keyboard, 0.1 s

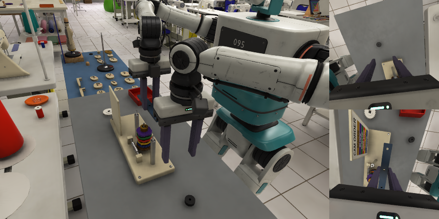R -39 379 620, -1 100 -1, 90 1 43, 27. L 51 382 387, 0 100 0, -94 0 -35, 64. Base. Camera 532, 2 54 84, 100 -4 0

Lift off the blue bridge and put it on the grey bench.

R> d3 f8 w22 x27 L> a10 r9 w14 e9
